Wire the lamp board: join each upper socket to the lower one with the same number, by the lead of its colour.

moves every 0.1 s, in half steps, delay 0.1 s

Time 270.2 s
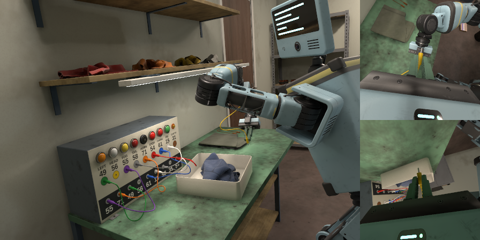C512 R581605592475574438589493455011e671568636 L573559587524575561593500463011e523526486

R516464516566460477500 L418562432493460503500e487516419
R510480524573458482500 L416564431492460502500e490518416
R503482531574460487500 L416562428492460502500e493526421
R495476535576460491500 L418562428492460502500e497528423
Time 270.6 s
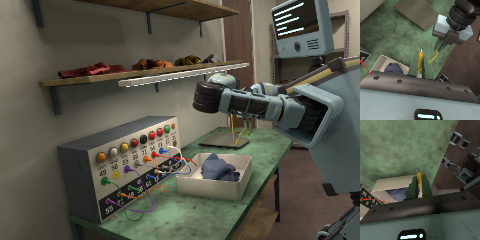C512 R583599597500598479598496480011e656549632 L554573573505579562600500492011e521531468

R487466537577460497500 L423558431492462502500
R481460535578460502500 L432550440493466500500
R475456534572464508500e466430460 L451538455496474499500
R472454527564468509500 L471524471497484501500
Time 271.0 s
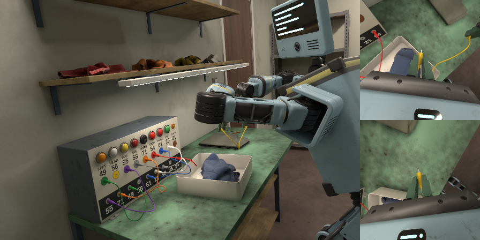C512 R580592604499596529600499505011e648537625 L541583561492581558599500515011e521536458

R478462519548478508500 L487512487
R486478510530486506500
R492490504
R498496503503498502500
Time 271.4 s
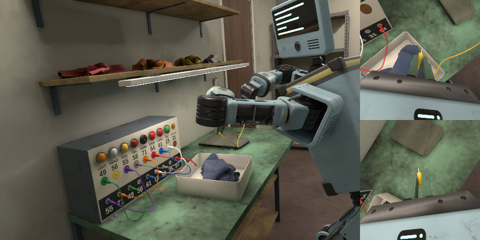C512 R576585607489582556598500520011e644527619 L539585558489582557598500520011e521538454

hold
hold
hold
Re497520505
Re495550514 Le498504499
